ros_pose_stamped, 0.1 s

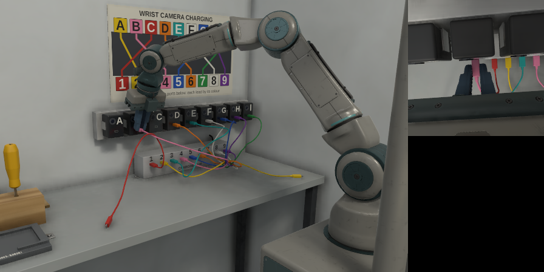R 671 249 185, 40 1 -92, 3 -100 0, 12. Camera -348 766 401, 78 -59 -21, -60 -80 2
pose: {position: {x: 0.6709, y: 0.2487, z: 0.1849}, orientation: {x: -0.979, y: -0.013, z: -0.203, w: 0.004}}
gripper: {position: 0.0117}

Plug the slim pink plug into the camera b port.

pose: {position: {x: 0.6702, y: 0.2505, z: 0.1848}, orientation: {x: -0.979, y: -0.014, z: -0.202, w: 0.005}}
gripper: {position: 0.0267}
